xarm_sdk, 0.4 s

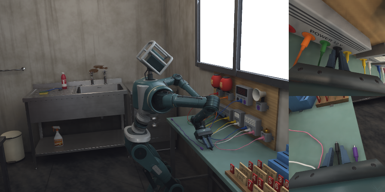R 330 -329 18, 12 -77 -63, -99 -16 1, 22. L 623 65 77, 76 -25 -60, -1 -92 39, 12. Base. Camera -369 -1802 717, 19 96 -22, 98 -20 -4
right.set_servo_cartesian([329.7, -329.3, 17.6, 179.3, -50.9, -80.0])
right.set_gripper_position(168)
left.set_servo_cartesian([622.7, 65.3, 77.0, 147.0, -44.8, 24.1])
left.set_gripper_position(90)
base.move(0.0, 0.0, 0.0)

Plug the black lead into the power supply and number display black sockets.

right.set_servo_cartesian([329.8, -330.1, 14.4, 179.5, -50.8, -80.1])
right.set_gripper_position(0)
left.set_servo_cartesian([619.4, 65.4, 77.1, 147.3, -44.6, 23.9])
left.set_gripper_position(0)
base.move(0.2, 0.0, 0.0)
